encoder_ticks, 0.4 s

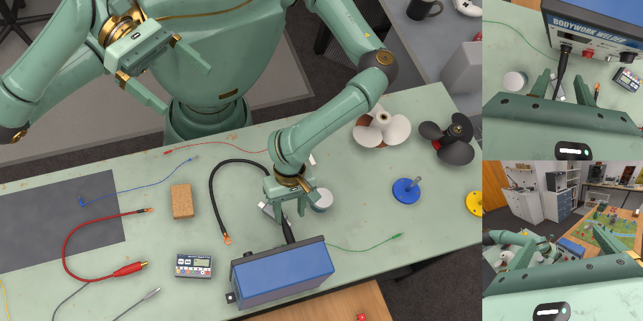R joints 102 65 -24 141 -126 98 9, 391 -206 517, 87 45 -22, 49 -85 21, 110. L joints 98 7 -90 85 -145 98 41, 568 -37 136, 39 -6 -92, -16 -99 0, 46. Torso joints 268. Camera 809 -335 1129, -37 23 -90, 44 90 5
3209,2788,1777,3651,614,3168,2148,110,3160,2129,1024,3018,403,3160,2515,46,268

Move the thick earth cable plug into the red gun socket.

3212,2787,1777,3650,615,3169,2146,110,3132,2116,1005,2975,398,3109,2523,43,267
